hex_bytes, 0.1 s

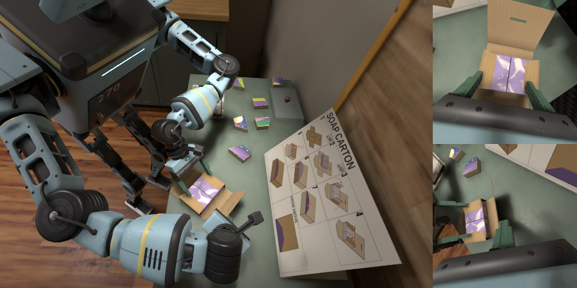R 65 614 202, 14 80 58, 76 28 -58, 0. L -27 648 339, 46 81 -36, -64 2 -76, 92. Base. Camera 695, 4 79 61, 100 -5 0

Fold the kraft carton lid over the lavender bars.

7A778C84B7F38027F9FFB80080080080080080029A800800800
